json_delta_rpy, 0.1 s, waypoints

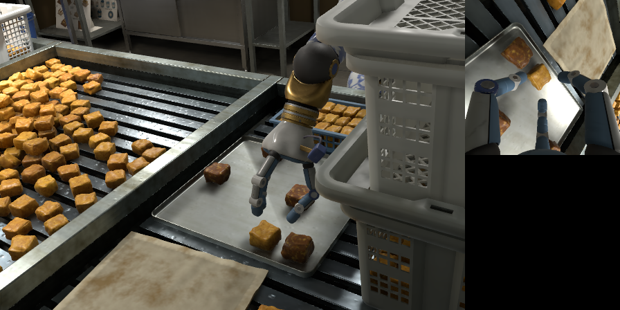R 791 40 64, 55 -7 -83, 30 -91 28, 58, tips 0 -37 146, 32 18 146, -32 18 146. Base. Camera 1372 419 590, -68 -52 -51, -56 82 -10

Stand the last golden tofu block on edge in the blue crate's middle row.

{"arm": {"position": {"x": 0.6, "y": -0.2, "z": -4.3}, "rotation": {"roll": -0.2, "pitch": -0.2, "yaw": 0.1}, "thumb": {"thumb_x": 0.0, "thumb_y": -0.1, "thumb_z": 0.0}, "index": {"index_x": -0.2, "index_y": 0.1, "index_z": 0.1}, "middle": {"middle_x": 0.4, "middle_y": 0.1, "middle_z": 0.1}}, "base": {"forward": -0.4, "left": -0.1, "turn_left": 0.0}}
